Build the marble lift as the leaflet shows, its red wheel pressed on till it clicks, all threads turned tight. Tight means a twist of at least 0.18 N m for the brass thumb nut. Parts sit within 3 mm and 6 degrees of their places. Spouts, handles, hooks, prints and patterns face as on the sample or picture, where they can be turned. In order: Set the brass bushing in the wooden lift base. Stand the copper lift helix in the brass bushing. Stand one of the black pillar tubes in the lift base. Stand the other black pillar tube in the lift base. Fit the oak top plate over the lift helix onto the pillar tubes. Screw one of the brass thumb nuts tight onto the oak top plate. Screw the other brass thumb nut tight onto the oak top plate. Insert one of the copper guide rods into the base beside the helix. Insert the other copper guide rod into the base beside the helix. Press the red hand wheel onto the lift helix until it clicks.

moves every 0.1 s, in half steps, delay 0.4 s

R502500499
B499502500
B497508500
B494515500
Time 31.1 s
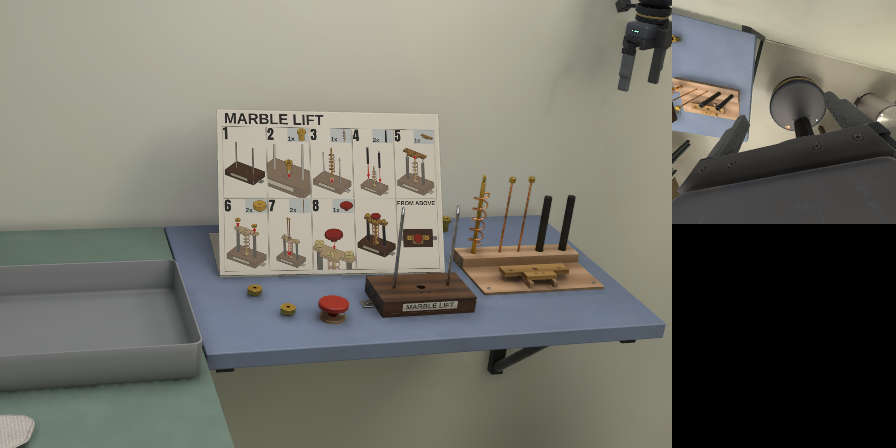C522 R663622757501600500570499571110e722542699

B491523500
B489530500
B486538500
R499498498 B483544500
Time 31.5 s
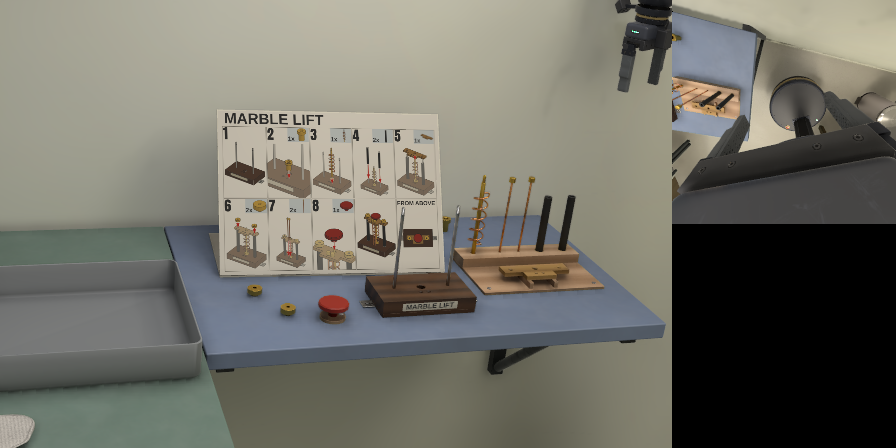C522 R661622753501600500570499571110e720542696

B481550500
B480554501
B478559501
B476562500
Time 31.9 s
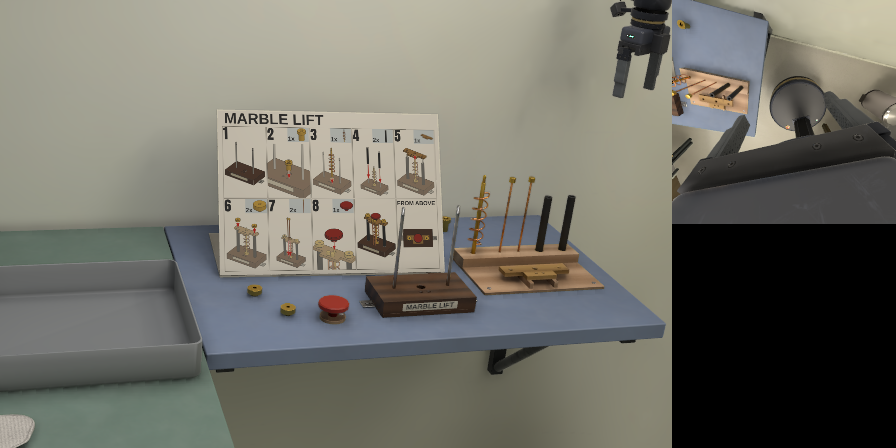C522 R654622736501600500570499571110e713542681

B475564500
B475565500
B475567500
B475566500
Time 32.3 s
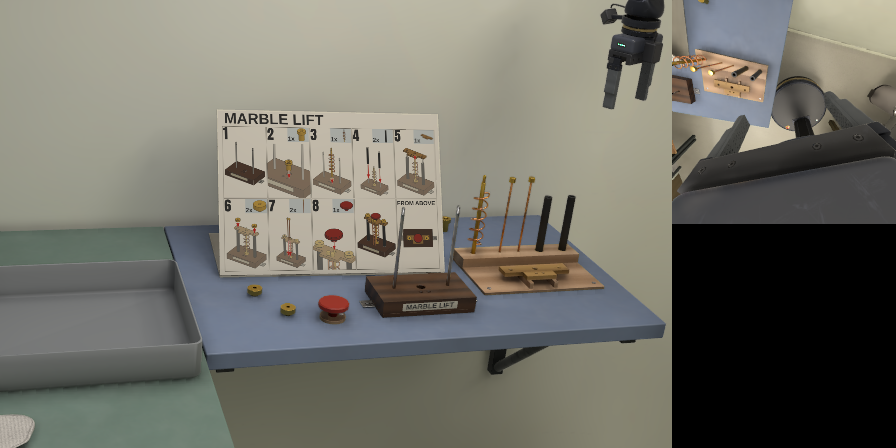C522 R642622711501600500570499571110e702542657

B475566501
B475564501
B477561500
B479556500
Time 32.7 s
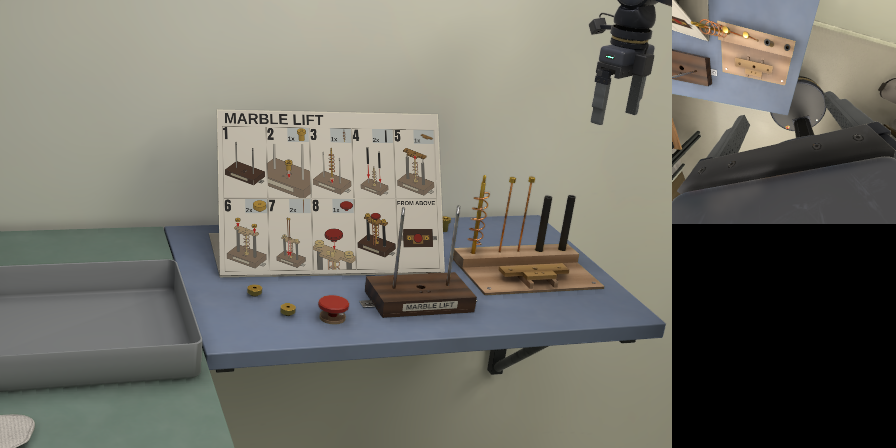C522 R632622686501600500570499571110e690542629

B480553500
B482547500
B484541500
B487534501
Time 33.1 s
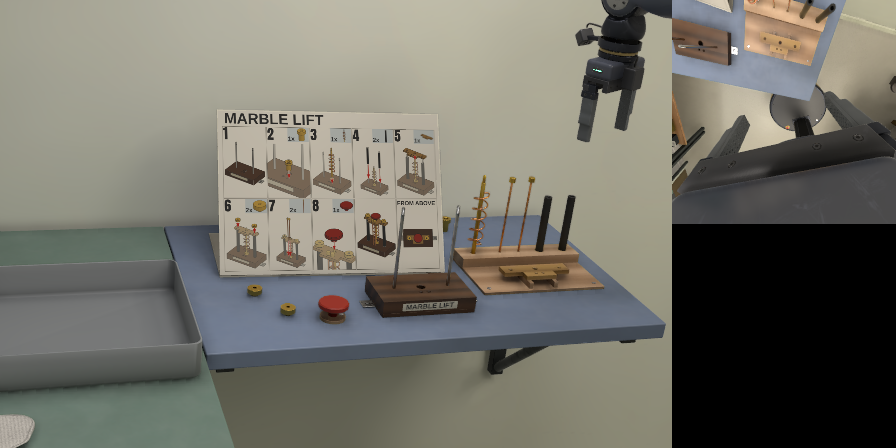C522 R619622657501600501570499571110e679542603

B490527500
B493520500
B495513500
B498506500
